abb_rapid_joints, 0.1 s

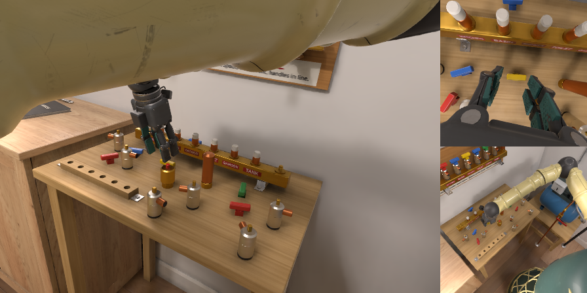R joints 101 13 72 108 78 72 -87, 655 163 826, 28 3 -96, 9 -100 -1, 51. Torso joints 559. Camera 283 -379 1131, 68 61 -40, 70 -71 9
MoveAbsJ [100.9,12.8,71.9,108.4,78.3,71.7,-86.6], vmax, fine, tool0;
g_MoveTo 51.1;
Set_torso [559.2];

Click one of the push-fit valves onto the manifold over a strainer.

MoveAbsJ [101.1,9.7,74.7,104.7,87.8,77.5,-70.8], vmax, fine, tool0;
